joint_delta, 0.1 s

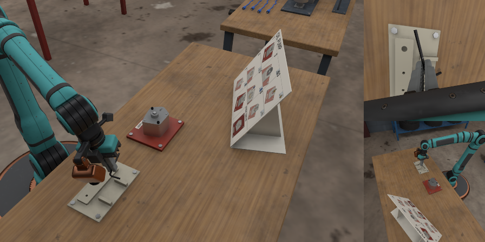R joints 10 -16 118 13 70 49, 518 -29 73, 17 19 -97, 86 44 24, 4. Camera 1056 -419 815, -44 61 -66, 81 59 1

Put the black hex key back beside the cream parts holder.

R560474547566376532496
